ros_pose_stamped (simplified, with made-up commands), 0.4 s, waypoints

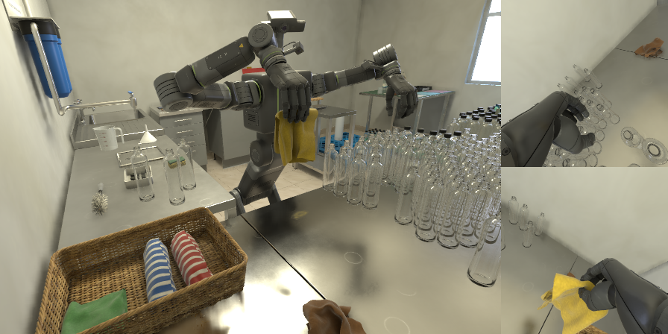R 442 -312 457, 8 6 -99, 99 -11 7, 0, tips 17 48 121, 23 60 126, 4 56 125, -13 52 122, -28 54 109. L 442 181 393, 0 0 -100, -96 27 0, 31, tips 15 -24 125, 21 -70 126, 4 -70 126, -13 -71 121, -28 -73 109. Base. Camera 946 -805 604, -77 51 -38, 57 82 -4
right_pose: {position: {x: 0.4421, y: -0.3123, z: 0.4572}, orientation: {x: 0.744, y: 0.667, z: 0.051, w: 0.004}}
right_gripper: {position: 0.0000}
right_thumb: {thumb_x: 0.0172, thumb_y: 0.0480, thumb_z: 0.1210}
right_index: {index_x: 0.0230, index_y: 0.0599, index_z: 0.1264}
right_middle: {middle_x: 0.0037, middle_y: 0.0561, middle_z: 0.1250}
right_ring: {ring_x: -0.0126, ring_y: 0.0516, ring_z: 0.1220}
right_little: {little_x: -0.0275, little_y: 0.0536, little_z: 0.1088}
left_pose: {position: {x: 0.4417, y: 0.1808, z: 0.3932}, orientation: {x: -0.602, y: 0.798, z: 0.000, w: 0.000}}
left_gripper: {position: 0.0314}
left_thumb: {thumb_x: 0.0149, thumb_y: -0.0237, thumb_z: 0.1246}
left_index: {index_x: 0.0213, index_y: -0.0699, index_z: 0.1256}
left_middle: {middle_x: 0.0041, middle_y: -0.0703, middle_z: 0.1256}
left_ring: {ring_x: -0.0125, ring_y: -0.0705, ring_z: 0.1215}
left_little: {little_x: -0.0280, little_y: -0.0727, little_z: 0.1090}
base: {forward: 0.0000, left: 0.0000, turn_left: 0.000}

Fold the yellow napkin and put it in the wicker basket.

right_pose: {position: {x: 0.4421, y: -0.3123, z: 0.4552}, orientation: {x: 0.744, y: 0.667, z: 0.051, w: 0.004}}
right_thumb: {thumb_x: 0.0189, thumb_y: 0.0676, thumb_z: 0.1106}
right_index: {index_x: 0.0204, index_y: 0.0409, index_z: 0.1190}
right_middle: {middle_x: 0.0041, middle_y: 0.0497, middle_z: 0.1218}
right_ring: {ring_x: -0.0127, ring_y: 0.0524, ring_z: 0.1220}
right_little: {little_x: -0.0276, little_y: 0.0535, little_z: 0.1088}
left_pose: {position: {x: 0.4429, y: 0.1824, z: 0.3932}, orientation: {x: -0.602, y: 0.798, z: -0.002, w: 0.000}}
left_gripper: {position: 0.0316}
left_thumb: {thumb_x: 0.0150, thumb_y: -0.0235, thumb_z: 0.1246}
left_middle: {middle_x: 0.0042, middle_y: -0.0703, middle_z: 0.1256}
left_ring: {ring_x: -0.0125, ring_y: -0.0708, ring_z: 0.1214}
left_little: {little_x: -0.0280, little_y: -0.0729, little_z: 0.1090}
base: {forward: -0.0003, left: 0.0001, turn_left: 0.000}
